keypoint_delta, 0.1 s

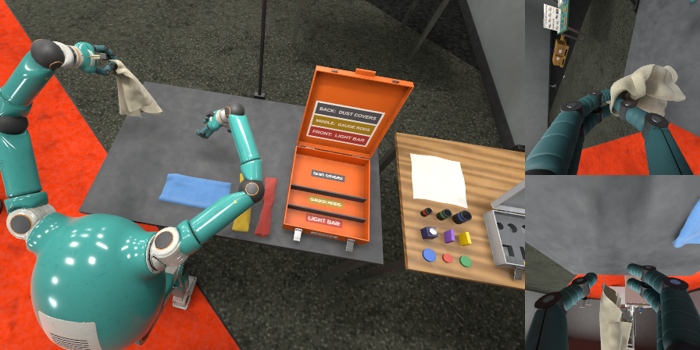R -212 950 723, -63 74 24, -26 10 -96, 42, tips 0 -30 146, 12 28 147, -12 28 147. L -495 674 786, 24 66 71, 2 72 -69, 0, tips 0 7 146, 12 -5 147, -12 -3 145. Base. Camera 1124, 4 89 46, 100 -5 0

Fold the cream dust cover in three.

R500500500501500504499500496t500500499i500500500m500500500 L500500500t500471481i500525486m500521488 B500500500
